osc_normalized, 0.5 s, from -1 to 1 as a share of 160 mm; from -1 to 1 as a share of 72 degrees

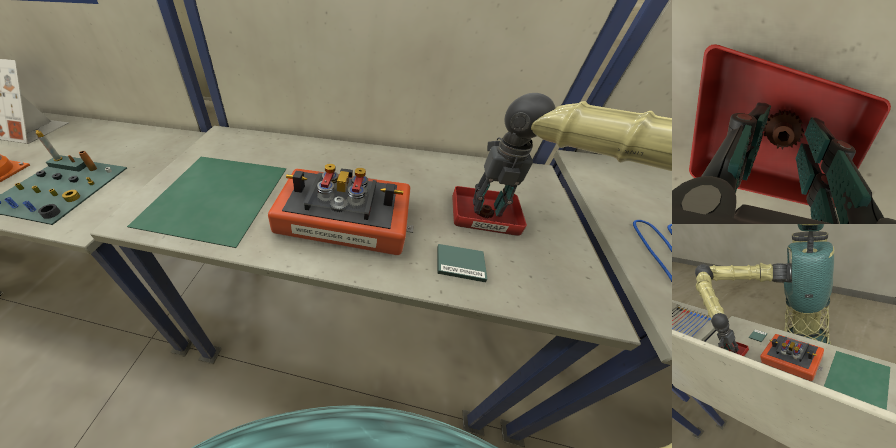R 661 -474 37, 0 0 -100, -35 -94 0, 40. Base. Head -7 44. Camera 132 -12 532, 71 -9 -70, -13 -99 0

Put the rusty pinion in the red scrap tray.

[0.003, 0.003, 0.378, 0.002, 0.000, 0.000, -0.43, 0.000, 0.000, 0.000, 0.000, 0.000]
